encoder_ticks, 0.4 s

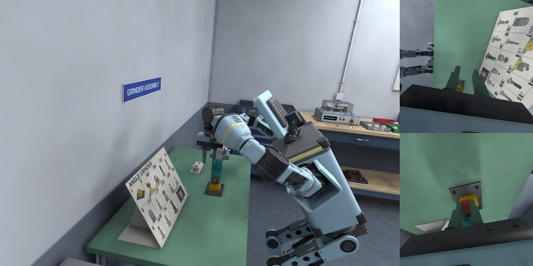R joints 150 32 -118 103 -59 54 149, 514 -75 89, 0 37 -93, -100 1 0, 17. L joints 162 45 -100 82 -66 111 128, 522 311 311, 0 1 -100, 100 -2 0, 29. Torso joints 291. Base. Camera 393 1324 755, 17 -94 -30, -98 -19 7
3758,2408,709,3224,1375,2662,3738,17,3895,2564,915,2986,1303,3313,3507,29,291,0,0,2048

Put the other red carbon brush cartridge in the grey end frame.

3757,2397,711,3220,1376,2660,3745,10,3895,2565,915,2986,1303,3312,3507,29,291,0,0,2048
